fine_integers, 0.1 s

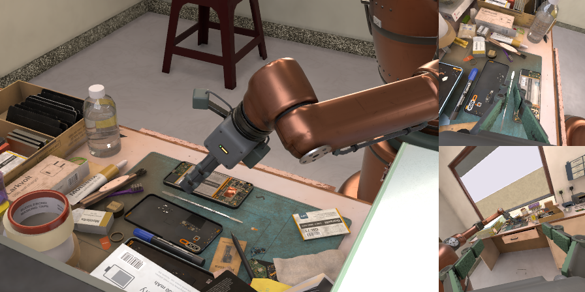R 572 -129 1072, 14 99 -7, 98 -15 -15, 138. L 660 693 820, 51 -28 -82, -48 -88 0, 11. Camera 581 1456 1419, 4 -82 -57, -100 -4 -1
57177,-12885,107243,-14293,-10626,-11635,13800,66017,69349,82048,27690,-7047,8815,1144

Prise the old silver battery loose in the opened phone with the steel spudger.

57143,-12903,107261,-14274,-10627,-11639,13800,66409,69167,80690,27744,-7061,8694,1146
